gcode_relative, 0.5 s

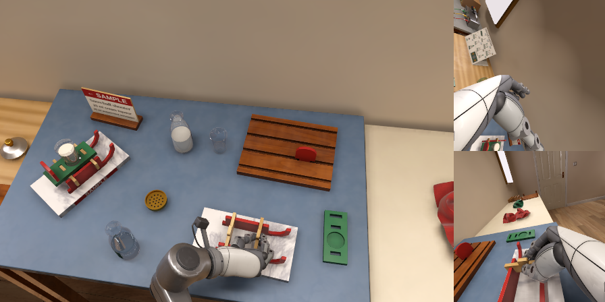R 378 -348 70, 64 -34 -68, -50 -87 -4, 3, tips 17 40 134, 26 57 136, 8 60 135, -11 47 60. L 551 350 654, 58 -80 -17, -72 -60 35, 104, tips 9 10 133, 25 -112 135, 6 -113 135, -11 -113 131. Camera 28 -282 996, 55 -2 -83, -11 -99 -5

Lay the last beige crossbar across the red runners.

T1 G91 G1 X-1.7 Y-0.1 Z-3.8 A-0.7 B-1.4 C0.0 S0.0
T1 M100 (thumb) 2.5 -0.2 -0.2
T2 G91 G1 X0.1 Y0.6 Z-0.1
